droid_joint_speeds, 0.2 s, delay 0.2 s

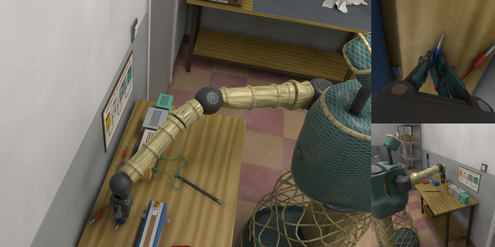R joints 97 -3 53 47 -58 -69 -21, 950 113 18, 1 0 -100, 89 -46 1, 13. Torso joints 608. Camera 930 1011 1518, -15 -68 -72, -99 13 8

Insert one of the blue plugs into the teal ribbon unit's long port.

[0.03, 0.03, 0.09, 0.04, -0.07, -0.06, 0.03, 1.00, -0.007]
